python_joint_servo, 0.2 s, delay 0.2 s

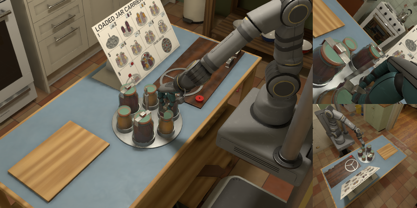R joints -27 1 20 133 -58 34 96, 360 220 938, 0 0 -100, 100 -4 0, 5, tips 13 27 104, 13 51 105, 6 38 53. Torso joints 537. Base. Camera -148 986 1816, 42 -59 -69, -81 -59 0
arm.servo_j([-0.471, 0.025, 0.357, 2.321, -1.007, 0.587, 1.678])
arm.gripper.move(0.005)
arm.move_thumb(0.013, 0.027, 0.104)
arm.move_index(0.013, 0.051, 0.105)
arm.move_middle(0.006, 0.038, 0.053)
torso.move(0.537)
base.move(0.000, 0.000, 0.000)

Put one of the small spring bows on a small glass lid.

arm.servo_j([-0.482, 0.091, 0.352, 2.340, -1.144, 0.565, 1.826])
arm.gripper.move(0.000)
arm.move_thumb(0.014, 0.040, 0.100)
arm.move_index(0.015, 0.038, 0.100)
